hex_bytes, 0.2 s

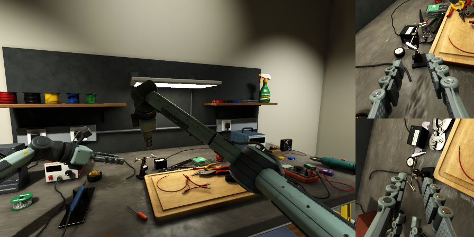R -121 158 614, -10 76 65, 36 63 -68, 26. L -243 230 600, 64 39 66, 72 -1 -69, 37. Camera 343, 0 11 99, 100 0 0

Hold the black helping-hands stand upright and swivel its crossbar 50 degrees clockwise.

done
